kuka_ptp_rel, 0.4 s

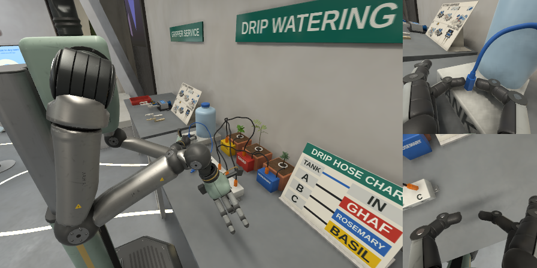R joints -22 9 -2 134 42 -85 71, 399 -331 938, 43 -14 -89, -29 -96 1, 28, tips 0 -23 129, 23 103 129, 0 22 131, -23 101 131. L joints -2 -4 -15 69 63 10 116, 532 356 856, 68 73 -8, 73 -67 16, 16, tips 0 19 128, 23 -78 145, 0 -15 130, -23 -87 141. Torso joints 861. Base. Camera 115 -714 1452, 38 80 -46, 90 -44 -3

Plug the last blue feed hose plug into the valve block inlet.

R: PTP_REL {A1 0.02, A2 0.16, A3 -0.11, A4 -0.01, A5 0.00, A6 -0.04, A7 0.19}
R: GRIP(28.2)
L: PTP_REL {A1 -3.71, A2 -0.29, A3 -3.94, A4 6.29, A5 3.42, A6 -1.06, A7 -2.67}
L: GRIP(27.7)
L: SET_thumb({thumb_x 0.0, thumb_y 0.7, thumb_z 0.3})
L: SET_index({index_x 0.0, index_y -21.3, index_z -13.4})
L: SET_middle({middle_x 0.0, middle_y -4.4, middle_z 0.0})
L: SET_ring({ring_x 0.0, ring_y -13.6, ring_z -10.1})
